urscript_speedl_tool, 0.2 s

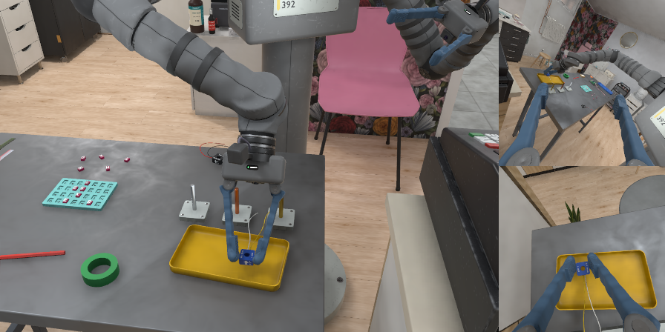R -8 527 522, -9 80 -59, -99 0 16, 23. L 339 300 915, -87 7 -49, -47 -37 80, 124. Camera 577, 0 56 83, 100 1 0

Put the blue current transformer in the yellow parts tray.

speedl(in_tool([-0.023, 0.000, 0.032, 0.00, 0.00, 0.00]), a=5) # right
rq_move(226) # right
speedl(in_tool([0.000, 0.000, 0.000, 0.00, 0.00, 0.00]), a=5) # left
rq_move(0) # left
